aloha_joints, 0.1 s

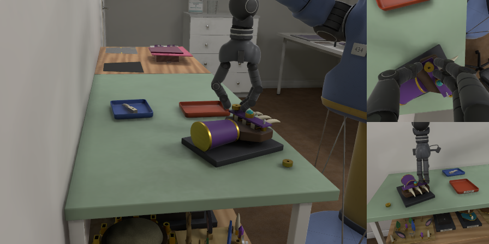R joints 121 21 -113 106 -72 25 27, 720 -25 923, 0 0 -100, -83 56 0, 25, tips 0 -24 177, 15 23 178, -15 23 178. Torso joints 512. Camera 1366 749 1225, -49 -80 -34, -86 51 3
[2.115, 0.373, -1.969, 1.851, -1.253, 0.428, 0.470, 0.16, 0.000, -0.024, 0.177, 0.015, 0.023, 0.178, -0.015, 0.023, 0.178, 0.512]

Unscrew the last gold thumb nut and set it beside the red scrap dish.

[2.088, 0.381, -1.932, 1.841, -1.296, 0.422, 0.891, 0.16, 0.000, -0.024, 0.177, 0.015, 0.023, 0.178, -0.015, 0.022, 0.178, 0.510]
